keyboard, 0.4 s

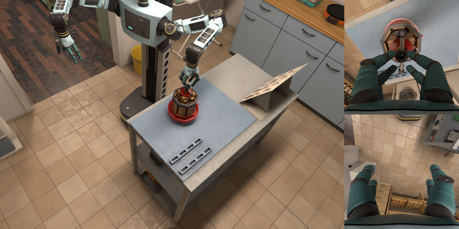R -489 944 1082, 0 100 0, 84 0 -55, 112, tips 19 -66 131, 19 66 131, -19 66 131, -19 -66 131. L 182 987 968, 0 100 -1, 92 0 38, 21, tips 19 18 131, 19 -19 131, -19 -19 131, -19 19 131. Base. Camera 1285, 7 80 60, 100 -9 0

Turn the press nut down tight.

L> f13
